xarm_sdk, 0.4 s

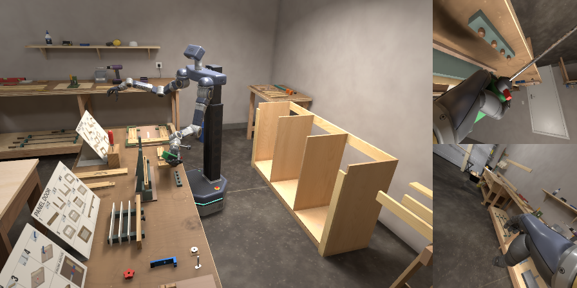R 627 -602 234, 30 -22 -93, 64 -68 37, 76, tips 15 1 125, 21 92 125, 4 92 126, -13 93 122, -27 91 108. L 517 676 149, 18 96 23, -48 -11 87, 0, tips 16 -36 119, 20 -50 123, 5 -43 120, -12 -48 119, -29 -63 109. Base. Camera 1050 1987 924, -47 -77 -42, -86 51 3
right.set_servo_cartesian([627.3, -601.9, 234.1, 158.4, -3.9, 44.9])
right.set_gripper_position(675)
right.move_thumb(15.0, 0.8, 124.7)
right.move_index(21.0, 92.1, 125.5)
right.move_middle(3.9, 92.0, 125.6)
right.move_ring(-12.7, 92.6, 121.6)
right.move_little(-26.9, 91.1, 108.5)
left.set_servo_cartesian([517.1, 676.4, 149.4, 75.4, 26.3, 163.0])
left.set_gripper_position(0)
left.move_thumb(16.0, -35.8, 119.3)
left.move_index(19.6, -50.5, 122.6)
left.move_middle(5.0, -42.8, 119.7)
left.move_ring(-11.7, -47.6, 119.3)
left.move_little(-29.3, -63.0, 109.5)
base.move(0.0, 0.0, 0.0)

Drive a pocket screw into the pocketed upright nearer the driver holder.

right.set_servo_cartesian([627.5, -602.0, 234.3, 158.3, -3.9, 44.9])
right.set_gripper_position(676)
right.move_thumb(15.1, 0.9, 124.7)
right.move_index(20.9, 92.0, 125.4)
right.move_middle(4.0, 92.1, 125.6)
right.move_ring(-12.7, 92.4, 121.5)
right.move_little(-27.8, 93.7, 107.7)
left.set_servo_cartesian([524.7, 646.5, 170.4, 77.6, 33.4, 160.7])
left.move_thumb(16.8, -61.7, 108.4)
left.move_index(19.7, -34.2, 115.3)
left.move_middle(5.1, -43.1, 119.4)
left.move_ring(-11.7, -47.8, 119.4)
left.move_little(-28.1, -61.7, 109.4)
base.move(-0.2, 0.1, 0.0)
